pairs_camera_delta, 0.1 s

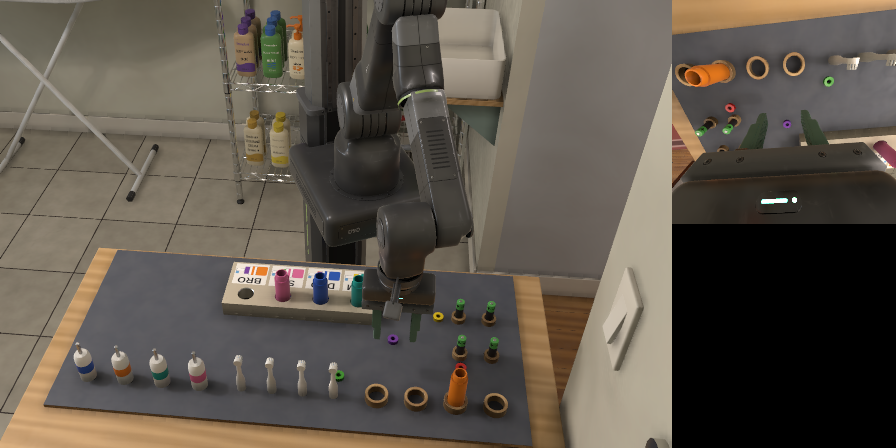R 98 177 1204, 0 75 66, -99 -7 8, 48. Base. Camera 1026, 0 -76 -65

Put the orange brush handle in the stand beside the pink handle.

position x=+43 y=+16 z=-31 rotation rx=-0.1 ry=+0.1 rz=-0.2 | base forward=+0 left=+0 turn_left=+0.0
